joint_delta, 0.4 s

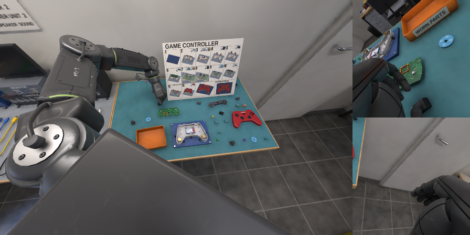R joints -61 68 88 125 87 -81 13, 350 -456 290, 0 0 -100, 100 0 0, 81, tips 13 -10 103, 18 89 104, 3 89 105, -11 90 102, -24 88 86. L joints 91 55 -126 74 138 -74 -125, 449 333 27, 0 0 -100, 57 82 0, 15, tips 14 -20 90, 14 -59 91, 5 -37 62, -8 -34 55, -18 -33 50. Torso joints 765. Base. Head 29 59. Camera 112 32 570, 45 25 -85, 48 -88 0

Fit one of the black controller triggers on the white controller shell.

L469487506478504513485499t499500501i500500500m500500500l500500500 B500500500
